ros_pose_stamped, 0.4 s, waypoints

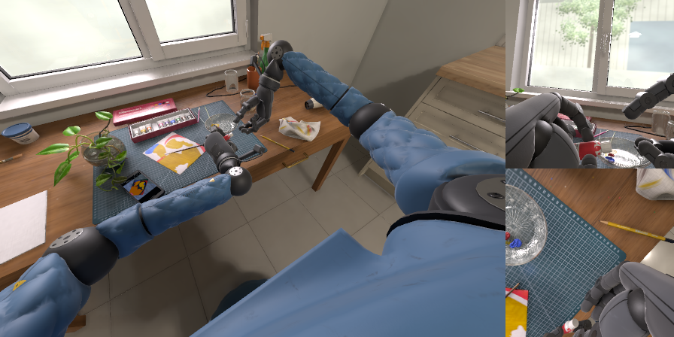R 599 -242 136, -4 92 -40, -11 -40 -91, 21, tips 17 28 124, 25 66 125, 6 65 124, -13 40 67. L 605 -183 94, 68 -49 -55, -73 -48 -47, 5, tips 17 -31 107, 25 -59 108, 6 -45 63, -14 -43 56. Camera 176 -40 477, 54 -32 -78, -50 -86 0
right_pose: {position: {x: 0.5993, y: -0.2420, z: 0.1359}, orientation: {x: -0.836, y: 0.035, z: 0.046, w: 0.545}}
right_gripper: {position: 0.0211}
right_thumb: {thumb_x: 0.0171, thumb_y: 0.0279, thumb_z: 0.1236}
right_index: {index_x: 0.0252, index_y: 0.0658, index_z: 0.1246}
right_middle: {middle_x: 0.0056, middle_y: 0.0654, middle_z: 0.1243}
right_ring: {ring_x: -0.0131, ring_y: 0.0402, ring_z: 0.0666}
left_pose: {position: {x: 0.6051, y: -0.1834, z: 0.0944}, orientation: {x: 0.718, y: -0.508, z: 0.476, w: 0.006}}
left_gripper: {position: 0.0047}
left_thumb: {thumb_x: 0.0170, thumb_y: -0.0306, thumb_z: 0.1066}
left_index: {index_x: 0.0250, index_y: -0.0588, index_z: 0.1080}
left_middle: {middle_x: 0.0056, middle_y: -0.0448, middle_z: 0.0628}
left_ring: {ring_x: -0.0136, ring_y: -0.0429, ring_z: 0.0561}

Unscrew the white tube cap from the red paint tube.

right_pose: {position: {x: 0.5992, y: -0.2351, z: 0.1325}, orientation: {x: -0.826, y: 0.065, z: 0.048, w: 0.558}}
right_gripper: {position: 0.0213}
right_thumb: {thumb_x: 0.0172, thumb_y: 0.0277, thumb_z: 0.1236}
right_index: {index_x: 0.0250, index_y: 0.0660, index_z: 0.1246}
right_middle: {middle_x: 0.0056, middle_y: 0.0656, middle_z: 0.1243}
right_ring: {ring_x: -0.0131, ring_y: 0.0402, ring_z: 0.0672}
left_pose: {position: {x: 0.6048, y: -0.1769, z: 0.0979}, orientation: {x: 0.708, y: -0.495, z: 0.503, w: -0.011}}
left_gripper: {position: 0.0000}
left_thumb: {thumb_x: 0.0190, thumb_y: -0.0366, thumb_z: 0.1046}
left_index: {index_x: 0.0240, index_y: -0.0528, index_z: 0.1050}
left_middle: {middle_x: 0.0056, middle_y: -0.0448, middle_z: 0.0635}
left_ring: {ring_x: -0.0134, ring_y: -0.0425, ring_z: 0.0563}
